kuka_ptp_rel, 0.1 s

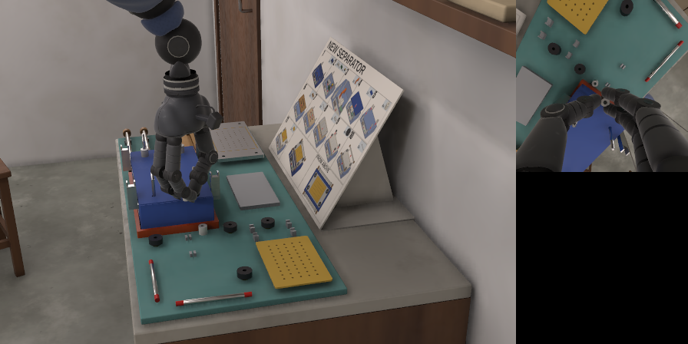R joints 133 29 -125 120 -63 26 -41, 648 -128 108, 0 -2 -100, -80 -59 1, 0, tips 0 -12 176, 15 8 177, -15 13 178. Torso joints 526. Base. Camera 577 -1286 650, 15 90 -41, 98 -18 -2

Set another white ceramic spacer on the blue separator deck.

PTP_REL {A1 1.22, A2 -0.91, A3 0.61, A4 0.64, A5 0.18, A6 1.48, A7 -6.18}
GRIP(0.0)
SET_torso({t1 -1.0})
